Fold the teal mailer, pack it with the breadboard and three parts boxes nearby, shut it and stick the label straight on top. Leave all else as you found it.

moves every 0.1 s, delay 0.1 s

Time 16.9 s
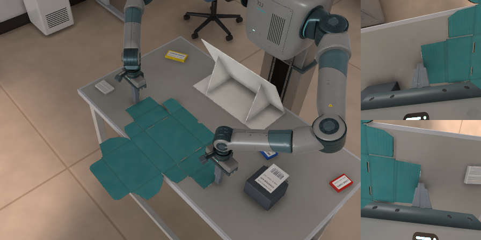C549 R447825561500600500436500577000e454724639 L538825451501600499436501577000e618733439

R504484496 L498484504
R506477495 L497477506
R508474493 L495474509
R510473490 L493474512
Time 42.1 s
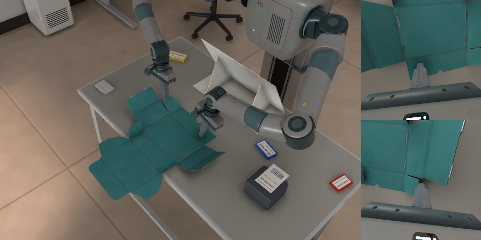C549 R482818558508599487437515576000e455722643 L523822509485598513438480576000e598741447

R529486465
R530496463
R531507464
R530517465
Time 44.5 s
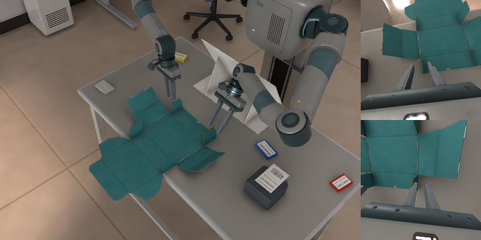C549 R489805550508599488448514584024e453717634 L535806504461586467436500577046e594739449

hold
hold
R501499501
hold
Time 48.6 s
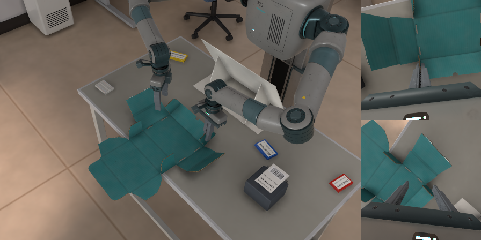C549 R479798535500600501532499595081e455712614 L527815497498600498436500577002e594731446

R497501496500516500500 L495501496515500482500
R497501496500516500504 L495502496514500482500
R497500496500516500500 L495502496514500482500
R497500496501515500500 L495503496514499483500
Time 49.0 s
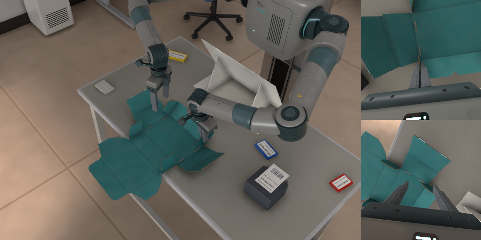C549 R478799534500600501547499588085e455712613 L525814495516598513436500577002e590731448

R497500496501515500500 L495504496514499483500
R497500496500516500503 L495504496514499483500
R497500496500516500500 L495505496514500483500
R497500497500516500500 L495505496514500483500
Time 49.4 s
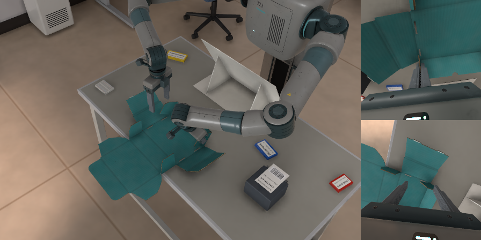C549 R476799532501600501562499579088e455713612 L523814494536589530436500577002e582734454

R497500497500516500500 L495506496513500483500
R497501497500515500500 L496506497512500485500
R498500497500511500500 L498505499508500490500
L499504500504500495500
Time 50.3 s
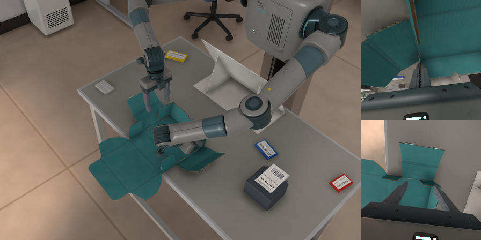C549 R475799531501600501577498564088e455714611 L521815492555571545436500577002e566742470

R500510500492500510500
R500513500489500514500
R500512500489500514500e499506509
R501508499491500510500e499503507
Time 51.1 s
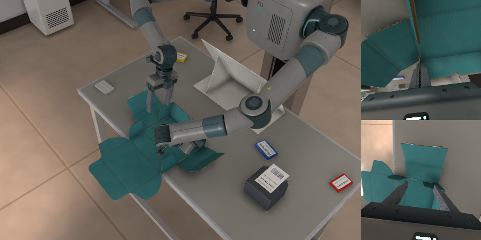C549 R475803530485598487575520563088e455715615 L521815492554571545436500577002e565742470

L501500501500500501527
L501498500
hold
hold
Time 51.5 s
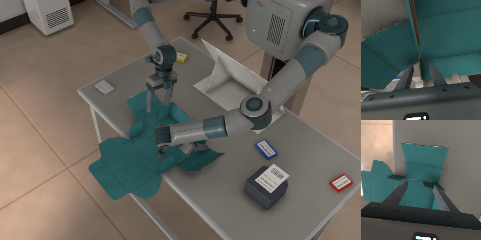C549 R475803530485598487575520563087e454715615 L521816492554571545436500577050e566742470

R500506500499500502500 L499499498499500501500
R498505498497500505500 L486496488496500505500
R495505496494500508500 L472494477492500510500
R493504494492500510500 L464495471489500513500
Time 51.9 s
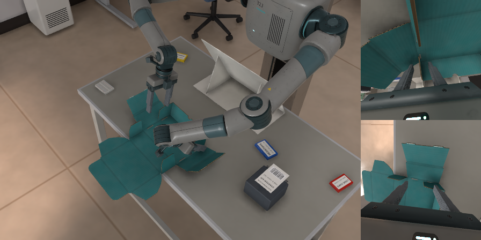C549 R474803530483598486575522563087e455715615 L519816490552574543436500577050e566741470

R492504494491501511500 L463499469487500515500
R494504495493501509500 L463502469486500516500
L463503469486500517500
L463504469487500517500
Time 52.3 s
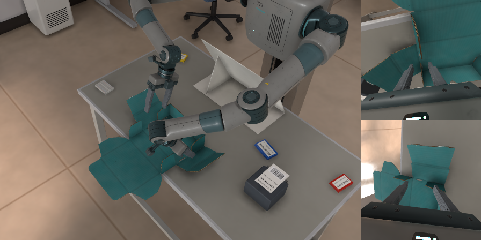C549 R472802528474594478572534560087e454716616 L507816480539586532436500577050e562736471

L463504469487500517500
L463504469487500517500
L465504471487500516500
L475502479491500511500
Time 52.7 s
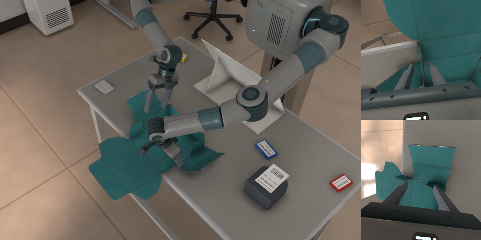C549 R471802528473594478572535560087e454716616 L494817470522596518436500577050e562732471

hold
L496499496498500503500
L500499498499500502460
L501499499499500501460
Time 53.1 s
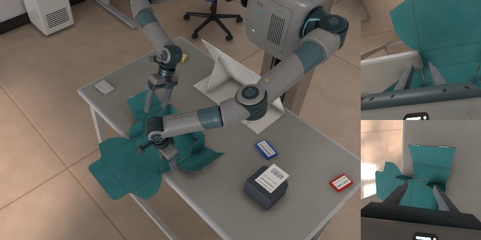C549 R471802528473594477572535560087e454716616 L489818466515598513436500577045e561731471

L502499500499500500471
L502499501500500500500
hold
hold
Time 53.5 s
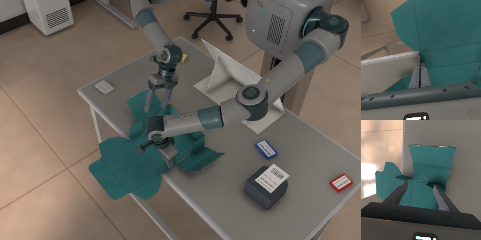C549 R471802527473593477572535560087e454716616 L489818465515598512436500577002e561731471

hold
L502498501496500505500
L503497502492500510500e523489473
L505496503488500515500
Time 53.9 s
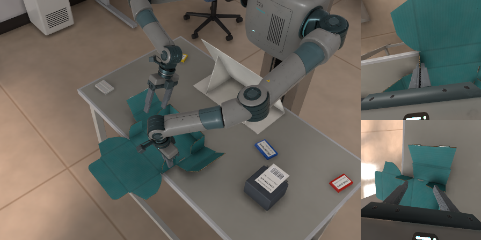C549 R471802527473593477572536560087e454716616 L489818466513599509436501577002e562731469

L507496504487500517500
R501505501 L507496504486500518500
L508496505486500518500
L508497505486500519500
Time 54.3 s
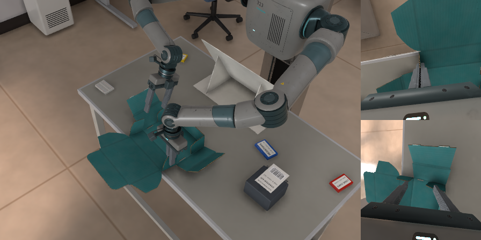C549 R472802528473593477572536560087e454716616 L491816467494600493436501577002e574725458

L508497505486500519500
L508498506486500519500
L508498506486500518500
L508499506486501518500
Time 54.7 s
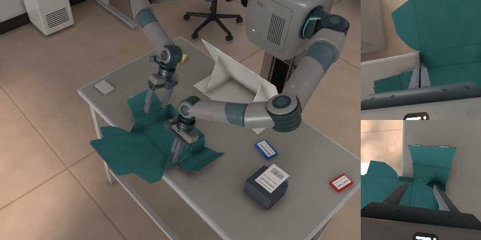C549 R471802528473593477572536560087e454716616 L493815468473593477436501576002e583722451

L508500506486501518500
L508500506485501519500
L508501506485500518500
L507501505489500514500
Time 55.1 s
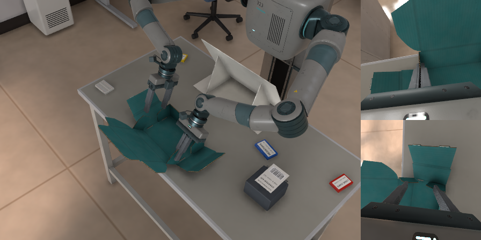C549 R471802527473593477572536560087e454716616 L495814470454580462436500577002e588726449

L504501504493500509500
L502501502
hold
hold
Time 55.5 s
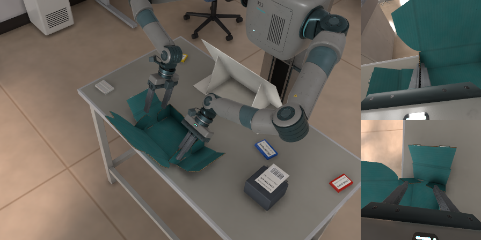C549 R471802527473593477572536560087e454716616 L496814471447572455436500577002e590732449

hold
R495507497505500495500
R490510493510500489526
R488512491513500484500
R492516495514500483516
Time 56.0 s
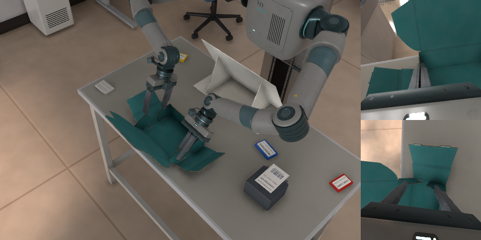C549 R470802526477596481573530561107e455715614 L496814471446571455436500577002e590732449

R495513497509500488500
hold
hold
R501504501 L500501501500500500540
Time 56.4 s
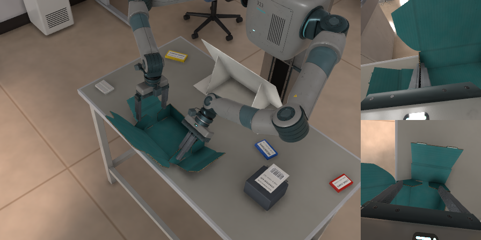C549 R468805524493600495577508564122e456716609 L496814471447572455436500577002e590732449

L500501501500500500540
L500500500500500500527
hold
L503496501
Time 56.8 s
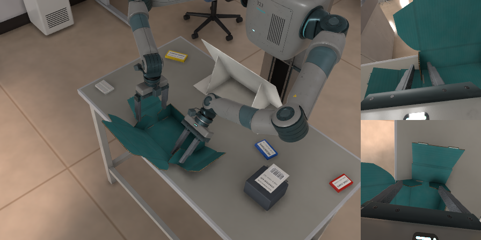C549 R468806524494600495577508563124e456716609 L496814471447572455436500577044e589732449

R501504502 L512483509
R503504503499500502493 L523470517501500500500
R504504504 L528466517506498498500
R505504505499500502488 L528471512511495496503
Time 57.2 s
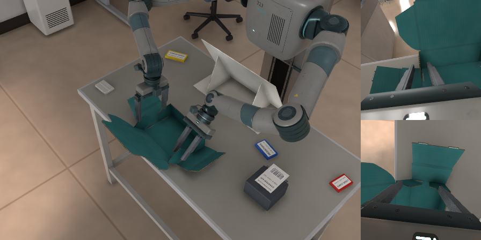C549 R468805524493600495577509564123e456716609 L499810474447572456436500577044e591730448

R505505504 L525476506516492495500
R504505504500500500493 L523481503519491494504
R505505505 L522482502520490493500
R505506505500500500493 L522483501521490493500
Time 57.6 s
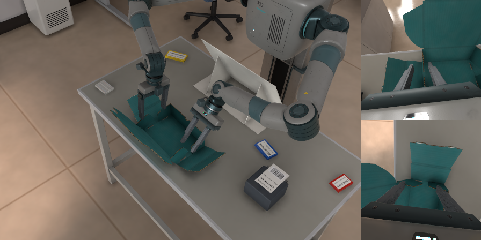C549 R469805525492599493577510563105e455716610 L508801477454582465429490570049e599722443

R506506506501500499500 L522485499521490493500
R505507505501500499493 L522486497521490494503
R506507506502500498500 L521489495520488495500
R505508505502500498493 L519492493518486496500
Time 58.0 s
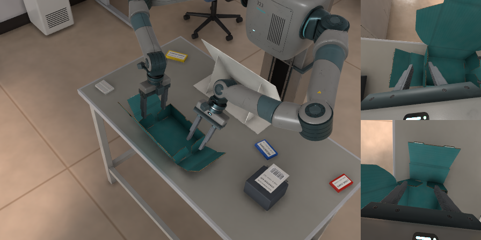C549 R470805526492599493577511563092e455716611 L515797477462590479422481560052e606719440

R506508506503500497500 L518495490517484497500
R505509505504500496495 L517498488516483498503
R506510506505500495500 L517499487516483498500
R505510505505500495494 L517500486516483498500
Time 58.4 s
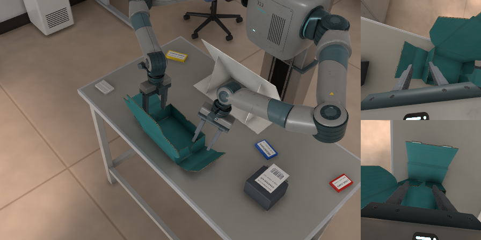C549 R471806527494600495577508563080e455716610 L521795474468594491413474541055e615718437

R504511504504500495500 L517500485516483498500e527501495
L516500485516483498504
R502511502 L516501484516483498500
R501512501502500498504 L516501485516483498500
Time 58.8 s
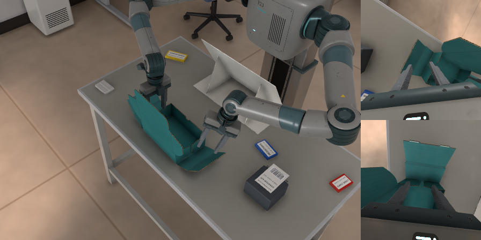C549 R472806528497600498577503564073e456717610 L526795469470595503406470518059e624719435

L516501485516482498500
R501513502 L516500485516482498503
L515500484516483498500
L515500484516483497500
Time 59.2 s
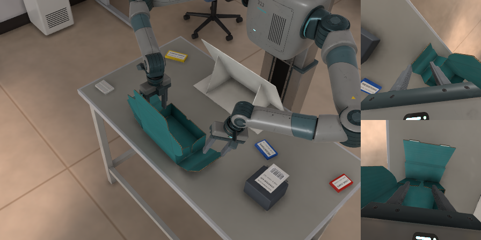C549 R473806528498600498577503564076e456717609 L532795464471594514404471494062e633721435

L515500485516483497500
L513499485515483498500
L509499490511488499500
L505500495506494499503
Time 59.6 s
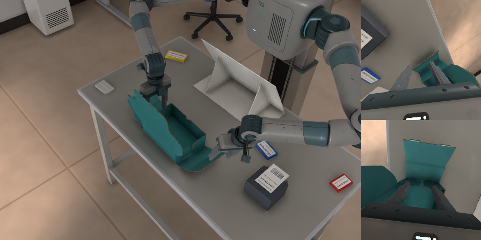C549 R473806528498600498577503564076e456717609 L537795459469592525407477471062e642722435

hold
hold
hold
hold
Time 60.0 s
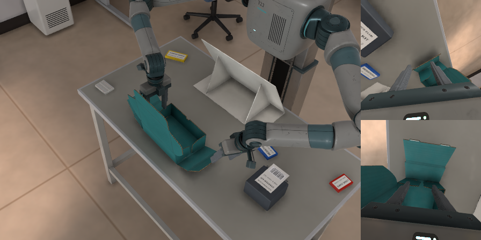C549 R473806528498600498577503564076e456717609 L539795457468590529409479465065e644723435

hold
hold
hold
L498500501
L497500501
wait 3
R500514503501500497500 L498507497503493498500
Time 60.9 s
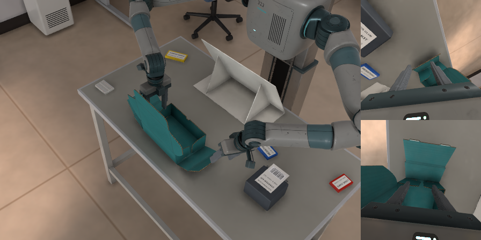C549 R473806528498600498577503564076e456717609 L538795457468590529409479465065e643723435

R500514504499500496500 L496514492505487496500
R500515504498500495500e499507507 L495520489508482495500
R500516504498500495497e499507508 L494522487509481495500e494508501
R501517504498500495500e500510506 L494522487509480495500e493508501
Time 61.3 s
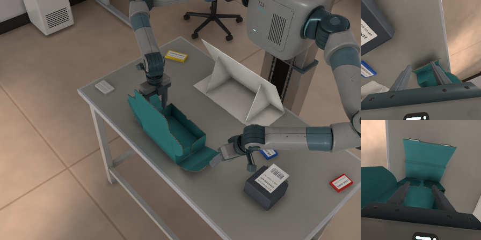C549 R473806528500600496577503564076e455717611 L537799455468590529413484454065e642725435

R500517504498500496500 L493522487508480495500e494510502
L492523490508481494500e490511502
L490523494507482495500
L485523503505488496500
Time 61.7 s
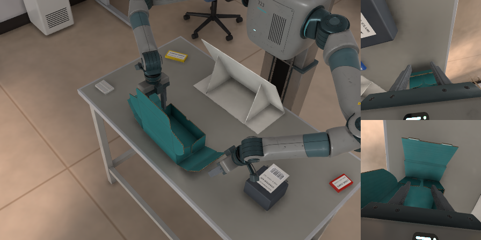C549 R473806528503600492577503564071e455718614 L535806451466589531425495435065e640728435

L481521513503493498500
L481509517501496499500
L484495518500497500500
L486483517499495500500
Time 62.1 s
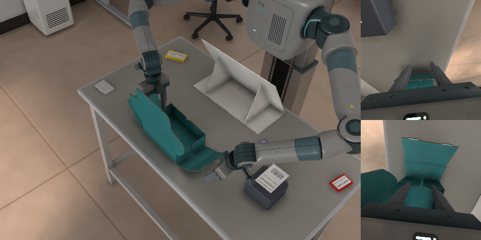C549 R473807528504600491577503564071e455718614 L530813454466588532433501426065e634731436

L486476520499493500500
L484473525499489499500
L482470530499485498500
L479472534499482498500
